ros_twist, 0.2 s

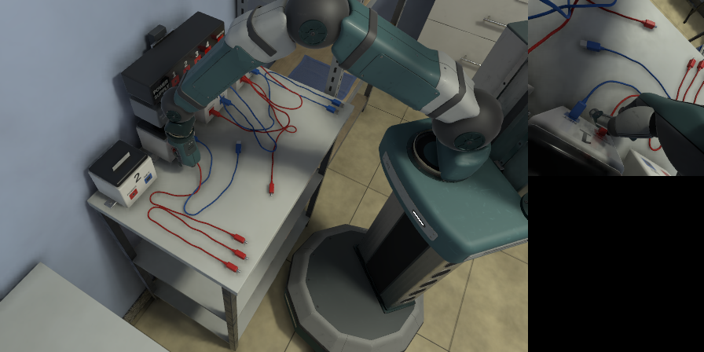R 587 -310 35, 43 -54 -72, -38 62 -69, 0, tips 64 48 112, 22 48 121, 5 40 64. Base. Camera 575 335 841, -20 -53 -82, -96 29 5

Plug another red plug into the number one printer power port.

twist: {linear: {x: -0.007, y: 0.018, z: 0.017}, angular: {x: 0.00, y: 0.00, z: 0.00}}
gripper: {position: 0.000}
thumb: {thumb_x: 0.000, thumb_y: 0.000, thumb_z: 0.000}
index: {index_x: -0.006, index_y: -0.027, index_z: -0.011}
middle: {middle_x: 0.000, middle_y: 0.000, middle_z: 0.000}
cmd_vel: {linear: {x: 0.000, y: 0.000}, angular: {z: 0.00}}
